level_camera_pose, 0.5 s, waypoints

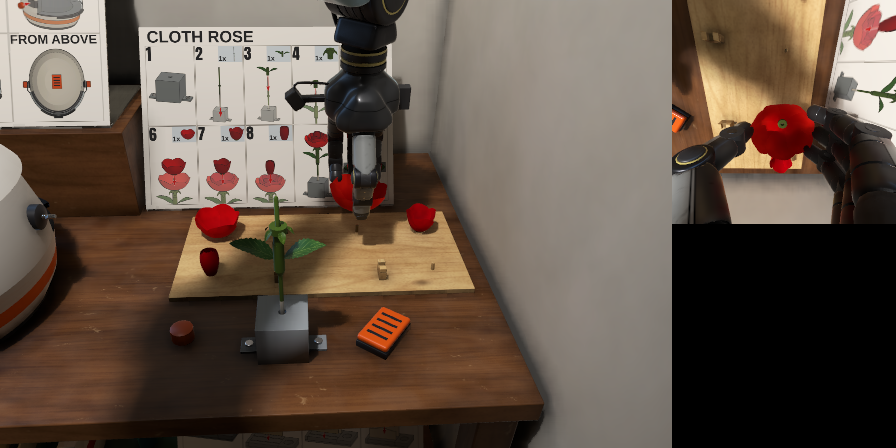R 38 387 695, 0 100 4, -6 -4 100, 80, tips 0 -54 176, 30 38 178, 0 49 178, -30 40 178. Base. Camera 482, 1 55 83, 100 -1 0
R509597424500600504494496600080t500500500i500500500m500500500r500500500 B500500500

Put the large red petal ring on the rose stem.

R498560397500600504494496600065t500514498i500493499m500492499r500491498
